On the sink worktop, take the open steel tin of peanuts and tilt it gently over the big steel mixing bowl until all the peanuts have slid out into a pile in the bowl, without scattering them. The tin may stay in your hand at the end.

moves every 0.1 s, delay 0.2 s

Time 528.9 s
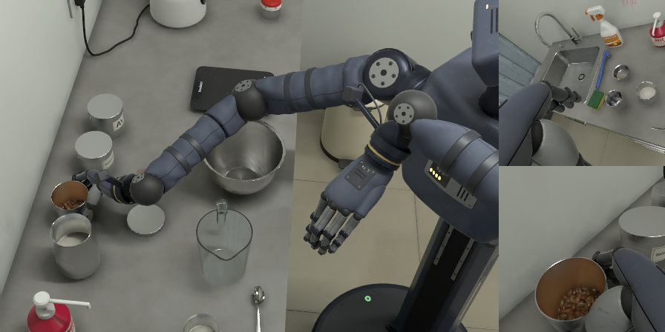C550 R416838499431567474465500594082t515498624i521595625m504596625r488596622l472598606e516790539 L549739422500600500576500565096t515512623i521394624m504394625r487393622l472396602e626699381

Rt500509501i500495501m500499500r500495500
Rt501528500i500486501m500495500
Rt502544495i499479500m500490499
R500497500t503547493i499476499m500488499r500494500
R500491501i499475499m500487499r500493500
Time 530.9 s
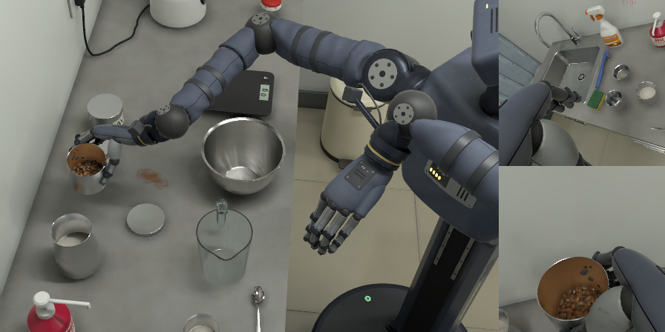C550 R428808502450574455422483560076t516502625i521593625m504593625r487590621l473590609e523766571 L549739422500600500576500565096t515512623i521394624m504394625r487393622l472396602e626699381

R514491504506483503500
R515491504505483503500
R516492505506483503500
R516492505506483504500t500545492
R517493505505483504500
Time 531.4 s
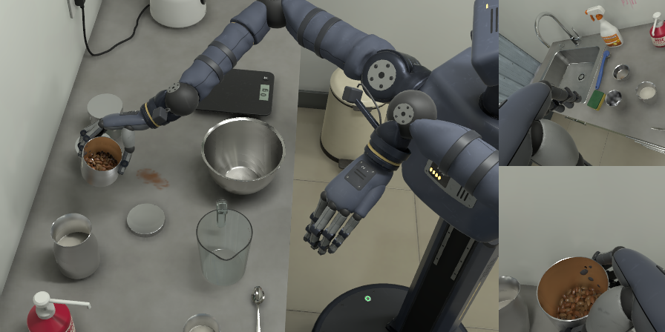C550 R437803504464578450407473526076t515502625i521593625m504594625r487590621l473590609e530754580 L549739422500600500576500565096t515512623i521394624m504394625r487393622l472396602e626699381

R518493504505483504500
R518493505505483505500
R519494505505483505500
R520495505504483505500
R520496505504483506500
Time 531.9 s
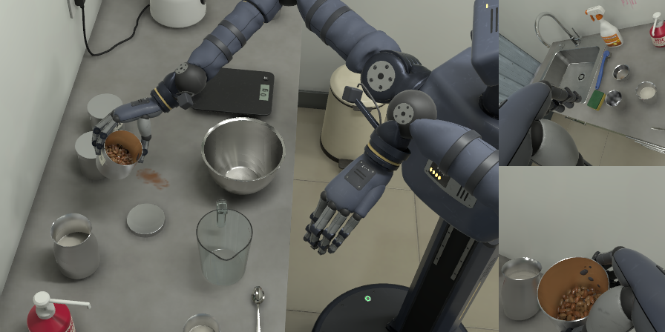C550 R447800507474581448407465491076t514502625i521593625m504594625r487590621l473590609e536742585 L549739422500600500576500565096t515512623i521394624m504394625r487393622l472396602e626699381

R520495505504483506500
R521496505503483506500
R521497506503484506500
R521496506503484506500
R522497505503483506500
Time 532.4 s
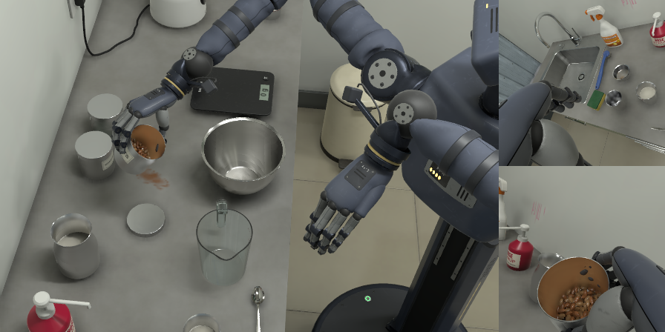C550 R457798509481583448418458462076t514502624i521593625m504593625r487590621l473590609e543738589 L549739422500600500576500565096t515512623i521394624m504394625r487393622l472396602e626699381

R522498505502483507500
R522499505502483507500
R522498506502483507500t502545492
R522498506502483507500
R522499505501483507500
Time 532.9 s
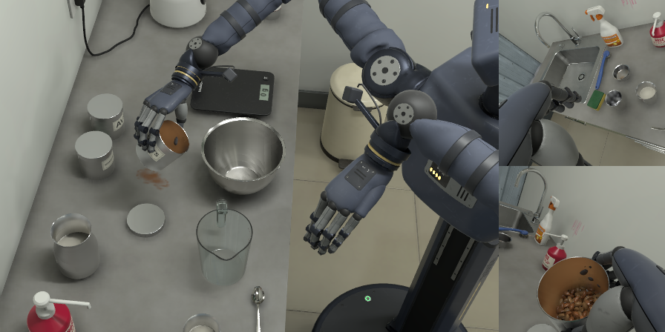C550 R470797512488584447443451434076t514502625i521593625m504593625r487590621l473590609e548736592 L549739422500600500576500565096t515512623i521394624m504394625r487393622l472396602e626699381

R522500505500483507500
R521500505500484507500
R520500505500484507500
R520501505500483507500
R520501505499483507500
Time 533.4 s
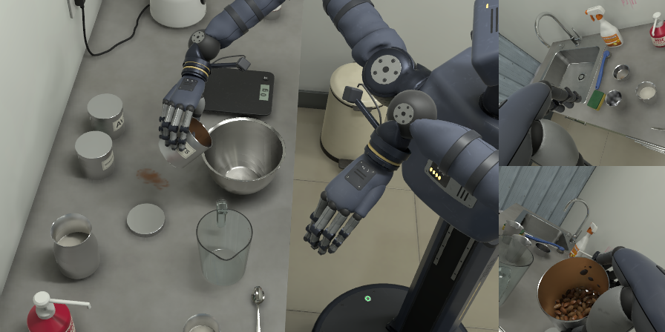C550 R483797515493584446474446420076t515502624i521593625m504593625r487590621l473590609e551735593 L549739422500600500576500565096t515512623i521394624m504394625r487393622l472396602e626699381

R519501504498484506500
R516501504499486506500
R512500503499489505500
R507499502499493503500
R504500501500496501500
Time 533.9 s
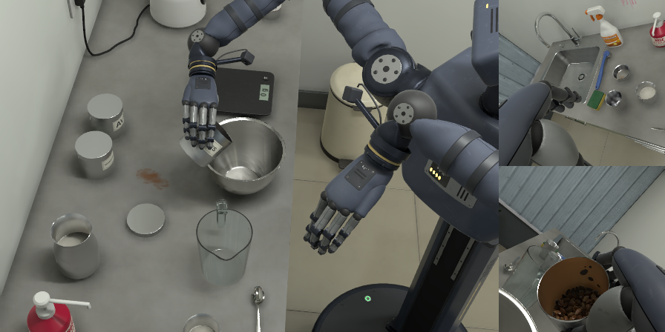C550 R493798517499583444506444417076t515502624i521593625m504593625r487590621l473590609e551736594 L549739422500600500576500565096t515512623i521394624m504394625r487393622l472396602e626699381

hold
Rt503545493r502493500
hold
hold
hold
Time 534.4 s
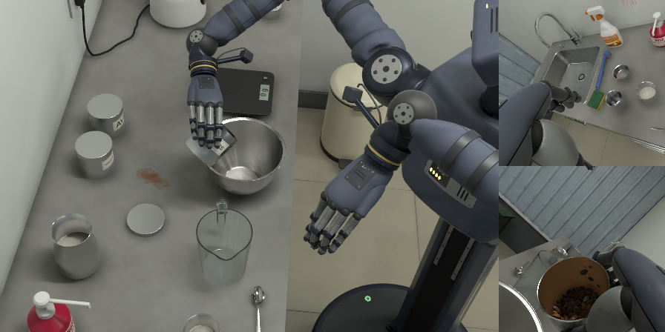C550 R495798518501582443514444418076t515502625i521593625m504593625r487590621l473590609e551736593 L549739422500600500576500565096t515512623i521394624m504394625r487393622l472396602e626699381

hold
hold
hold
R501499500499499502500
R502500500498499505500
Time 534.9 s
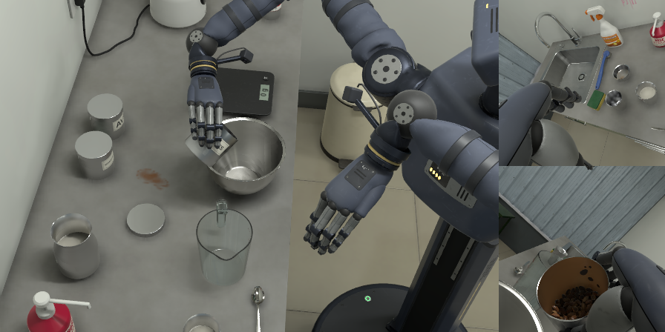C550 R495798518501583444513444418076t516502625i521593625m504593625r488589622l473590609e551736593 L549739422500600500576500565096t515512623i521394624m504394625r487393622l472396602e626699381

R503501500497498508500
R504502500496497511500
R505503501495496514500
R506504501495495515500
R506504501495496514500t500545492
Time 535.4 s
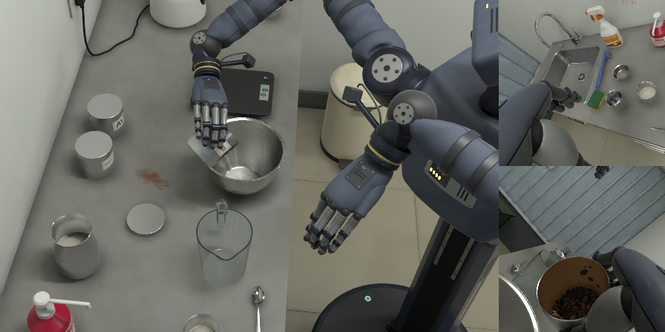C550 R496799518492579439525443422076t516502625i521593625m504593625r488589622l473590609e552737594 L549739422500600500576500565096t515512623i521394624m504394625r487393622l472396602e626699381

R505503501495496513500
R505503502496497512500
R505503502497498511500
R504502502497498510500
R504502502497497509500
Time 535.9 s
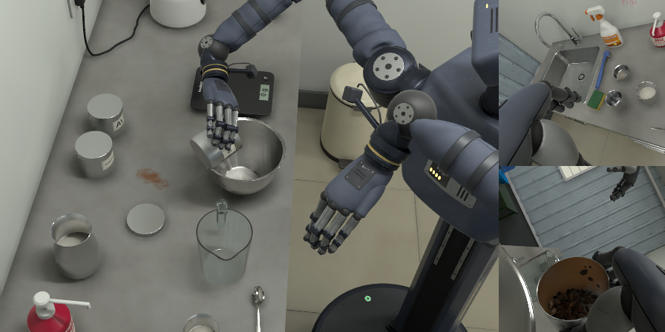C550 R498801518477570432545445429076t516502625i521593625m504593625r488589622l473590609e555739596 L549739422500600500576500565096t515512623i521394624m504394625r487393622l472396602e626699381

R504502502497498509500
R504503501497498508500t502547491i499474499r500494500l500498500
R504502501498498507500
R503502502498498508500
R503502502497499508500
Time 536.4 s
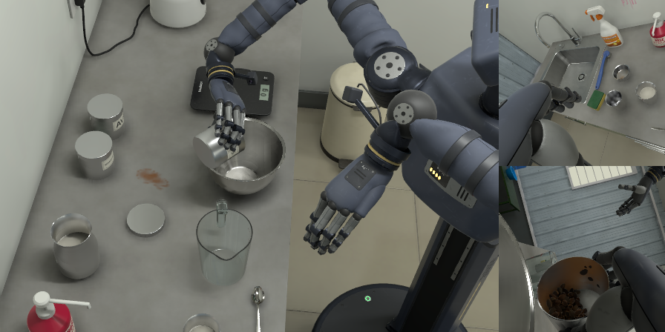C550 R500802519469561427556450434076t516502625i521593625m504593625r487589622l473588609e557740597 L549739422500600500576500565096t515512623i521394624m504394625r487393622l472396602e626699381

R503502502497499507500
R504502502498499507500
R504502502498499508500
R504502502498499508500
R503503502498498507500
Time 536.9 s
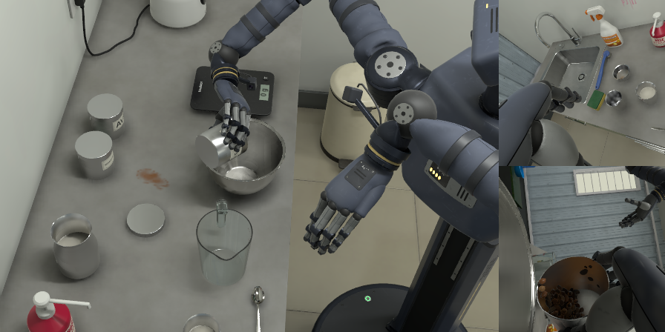C550 R501803520462553424565456438076t517502625i521593625m504593625r487589622l473588609e558741597 L549739422500600500576500565096t515512623i521394624m504394625r487393622l472396602e626699381

R503503502497498507500
R503502502497499508500
R503502502498499508500
R504502502498499507500
R505503503498499507500e504507502
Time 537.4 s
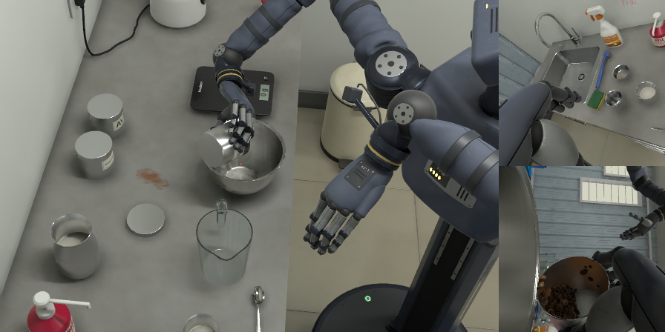C550 R503804521457543421572464441076t517502625i521593625m504593625r487589622l473588609e559742598 L549739422500600500576500565096t515512623i521394624m504394625r487393622l472396602e626699381

R505503503497499508500
R504503503497499508500
R504502503498500507500
R504499503498500507500
R504497503498499508500
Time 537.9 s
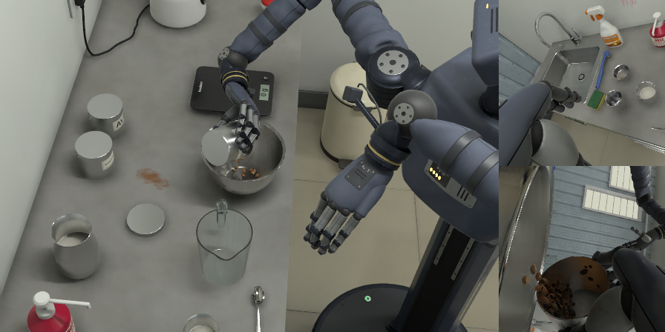C550 R505806522453533418578472444076t517502625i521593625m504593625r487589622l473588609e561745599 L549739422500600500576500565096t515512623i521394624m504394625r487393622l472396602e626699381

R505494504497499509500
R505492504497499508500
R504492503497499508500
R503492503497499508500
R503495502498500506500
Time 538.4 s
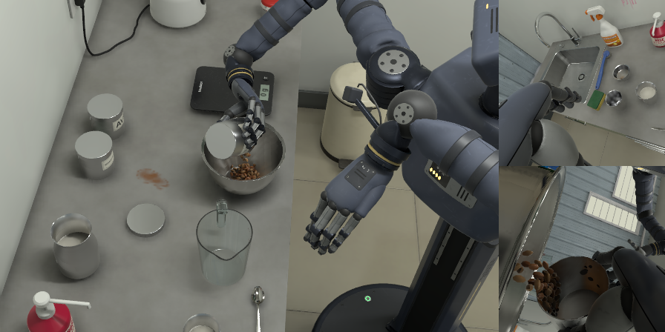C550 R507803524450523417582481446076t517502625i521593625m504593625r487589622l473588609e565745600 L549739422500600500576500565096t515512623i521394624m504394625r487393622l472396602e626699381

R502497501499500503500
hold
R500499500500500501500
R500500500
hold
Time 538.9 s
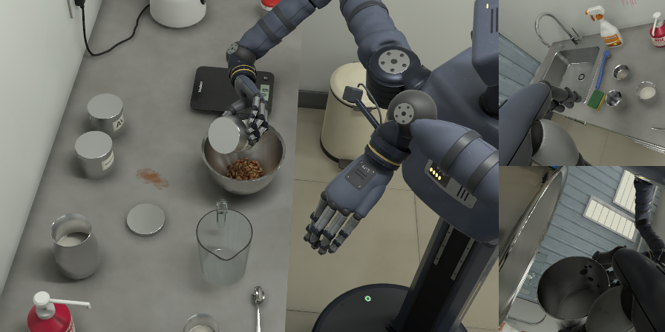C550 R508801525449516416584487447076t517502625i521593625m504593625r487589622l473588609e568746601 L549739422500600500576500565096t515512623i521394624m504394625r487393622l472396602e626699381

hold
R500499500501500497500
R499498500502500495500
R498496499503500491500
R497494498504501488500
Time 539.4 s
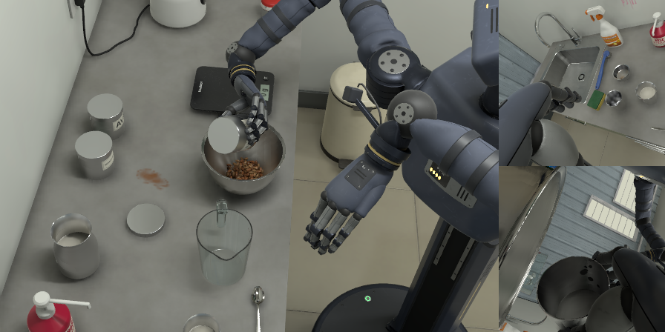C550 R508801525449517416583486447076t517502625i521593625m504593625r487589622l473588609e568745601 L549739422500600500576500565096t515512623i521394624m504394625r487393622l472396602e626699381

R496493496505502485500
R496492496506502483500
R495492496506502482500
R494492495505502482500
R493493495505503482500
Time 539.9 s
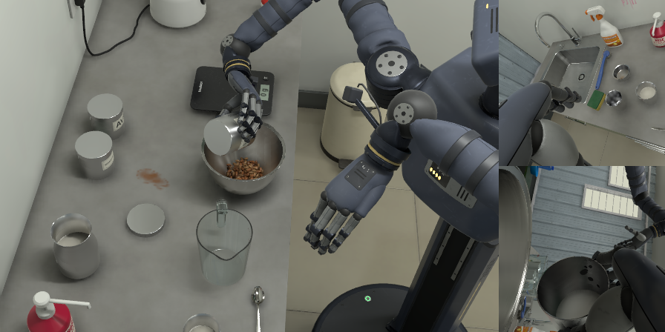C550 R506798524455539420576469442076t517502625i521593625m504593625r487589622l473588609e566740600 L549739422500600500576500565096t515512623i521394624m504394625r487393622l472396602e626699381

R493493495506503483500
R493493495506503483500
R493493495505503482500
R493494494505504482500e492497496
R492495494506504483500e491499496
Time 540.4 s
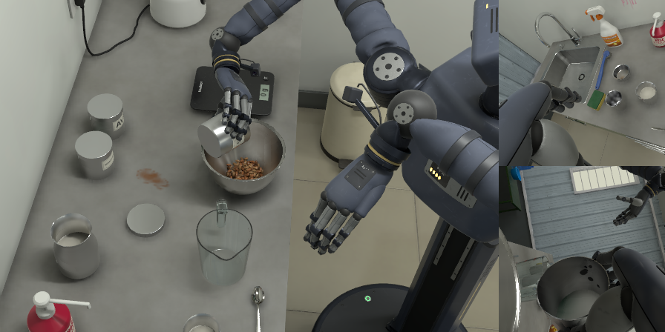C550 R502795521468560427558452435076t517502625i521593625m504593625r487589622l473588609e561735598 L549739422500600500576500565096t515512623i521394624m504394625r487393622l472396602e626699381

R492495494506504483500
R492495494506505483500
R492495494506505483500
R492496494505505483500
R492497494505506483500
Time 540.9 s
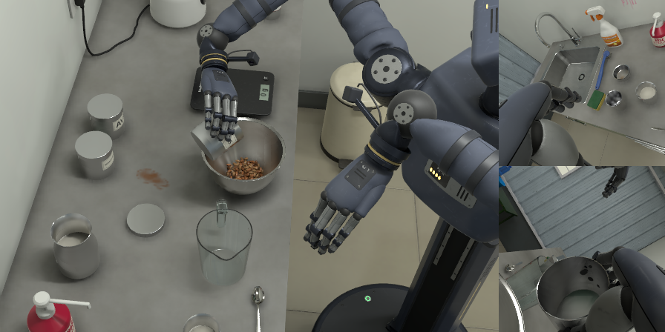C550 R498793518485576436535444425076t517502625i521593625m504593625r487589622l473588609e556733595 L549739422500600500576500565096t515512623i521394624m504394625r487393622l472396602e626699381

R492497494506506483500
R492497494506506483500
R492498494505506483500
R491498495505507484500
R492498494506507484500
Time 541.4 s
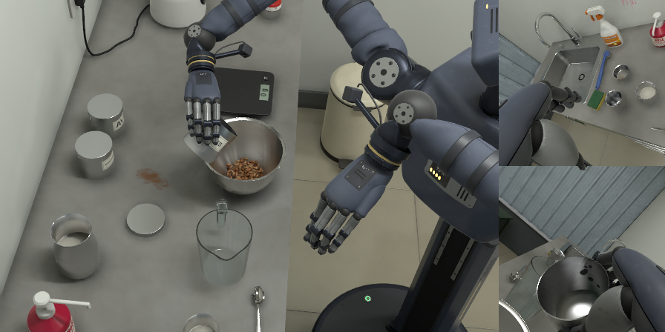C550 R494792515506584445507445417076t517502625i521593625m504593625r487589622l473588609e550732592 L549739422500600500576500565096t515512623i521394624m504394625r487393622l472396602e626699381

R492499495506507484500
R492500495505507484500
R492500495505507484500
R493501495506508484500
R494501495505508485500
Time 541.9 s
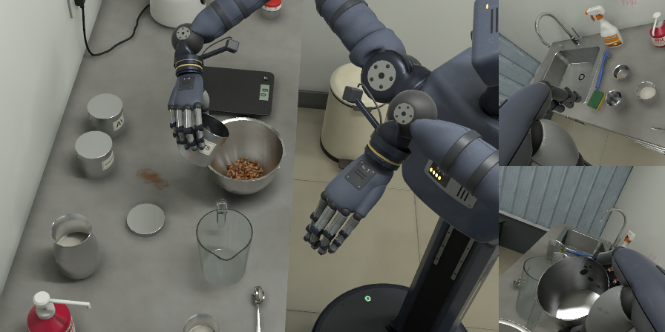C550 R490792513526584452480456412076t517502625i521593625m504593625r487589622l473588609e544732589 L549739422500600500576500565096t515512623i521394624m504394625r487393622l472396602e626699381

R495501496504506488500
R496501498503504492500
R498500499502503495500
hold
hold
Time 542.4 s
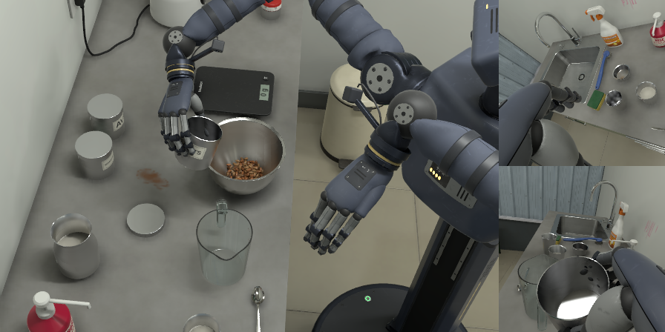C550 R487793511540580455461470413076t517502625i521593625m504593625r487589622l473588609e540734587 L549739422500600500576500565096t515512623i521394624m504394625r487393622l472396602e626699381

R501500500500500500500
hold
hold
hold
R500499500
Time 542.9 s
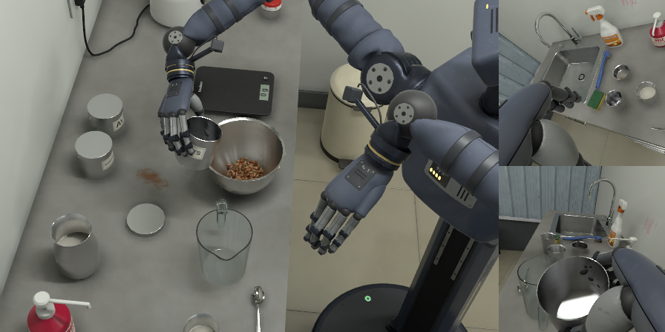C550 R488793511540580455460471413076t517502625i521593625m504593625r487589622l473588609e540734586 L549739422500600500576500565096t515512623i521394624m504394625r487393622l472396602e626699381

hold
hold
hold
hold
hold
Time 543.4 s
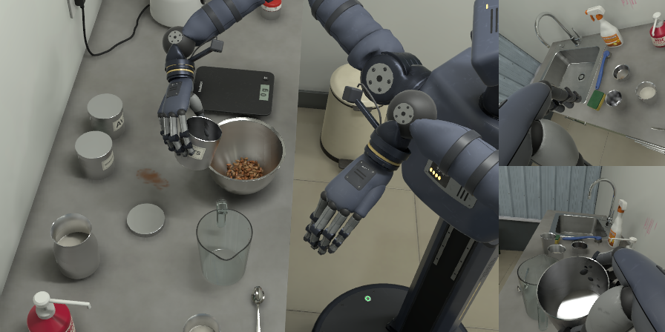C550 R487793511540580455460471413076t517502625i521593625m504593625r487589622l473588609e540734586 L549739422500600500576500565096t515512623i521394624m504394625r487393622l472396602e626699381

done
